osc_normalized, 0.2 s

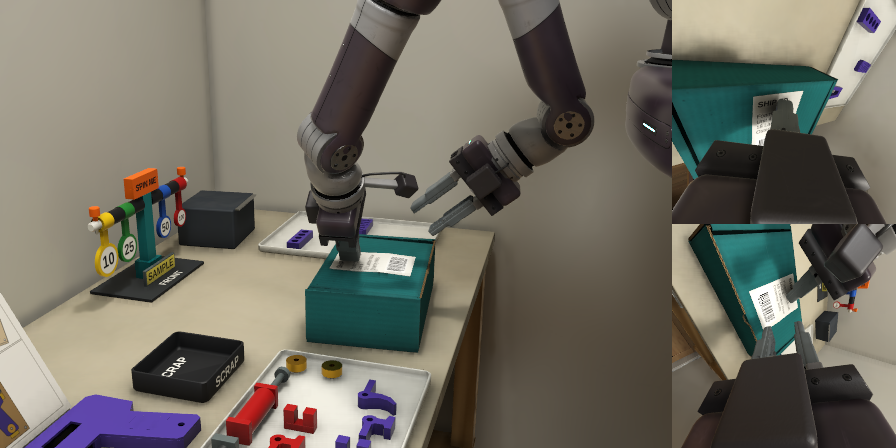R 387 -130 968, 77 0 -64, 64 0 77, 30. L 497 -112 912, 0 -55 -83, 1 -83 55, 0. Base. Camera 303 854 1276, 21 -93 -31, -98 -22 0

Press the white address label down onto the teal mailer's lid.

[-0.007, -0.189, 0.198, 0.000, 0.000, 0.000, 0.22, -0.022, -0.001, 0.058, 0.000, 0.000, 0.000, 0.94, 0.000, 0.000, 0.000]
